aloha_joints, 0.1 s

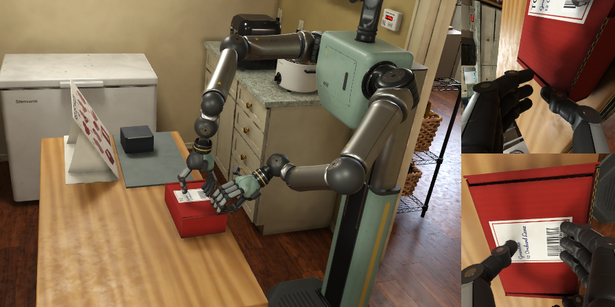R joints 92 3 -118 71 -62 6 -21, 597 -11 952, 10 0 -100, -100 -1 -10, 57, tips 0 -37 145, 23 37 147, 0 37 147, -23 38 147. L joints 60 36 -118 114 53 -77 73, 553 121 956, 82 5 -56, -55 -19 -82, 9, tips 0 12 143, 23 -15 147, 0 -15 146, -23 -14 146. Torso joints 860. Base. Camera 1030 1362 1821, -33 -83 -45, -94 33 9
[1.055, 0.624, -2.062, 1.981, 0.921, -1.339, 1.266, 0.07, 0.000, 0.012, 0.143, 0.023, -0.015, 0.147, 0.000, -0.015, 0.146, -0.023, -0.014, 0.146, 1.614, 0.057, -2.062, 1.238, -1.080, 0.106, -0.363, 0.45, 0.000, -0.037, 0.145, 0.023, 0.037, 0.147, 0.000, 0.037, 0.147, -0.023, 0.038, 0.147, 0.860, 0.000, 0.000, 0.000]

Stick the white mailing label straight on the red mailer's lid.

[1.033, 0.631, -2.037, 1.974, 0.893, -1.331, 1.268, 0.21, 0.000, 0.029, 0.148, 0.023, -0.015, 0.147, 0.000, -0.015, 0.147, -0.023, -0.015, 0.147, 1.585, -0.022, -2.104, 1.011, -1.064, 0.195, -0.478, 0.47, 0.000, -0.038, 0.145, 0.023, 0.039, 0.147, 0.000, 0.038, 0.147, -0.023, 0.039, 0.147, 0.859, 0.000, 0.000, 0.000]
